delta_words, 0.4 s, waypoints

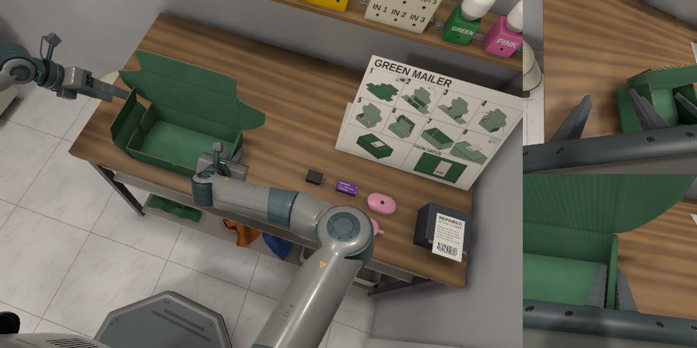R -30 913 482, 24 64 73, 95 0 -31, 13. L -379 825 607, 56 79 26, 83 -50 -26, 74. Base. Camera 1659, 4 91 41, 100 -5 0

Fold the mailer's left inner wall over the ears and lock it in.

R right 3 down 11 away 2 tipaway 3 cw 1 tipright 2 L right 86 down 22 near 27 tipaway 1 B500500500
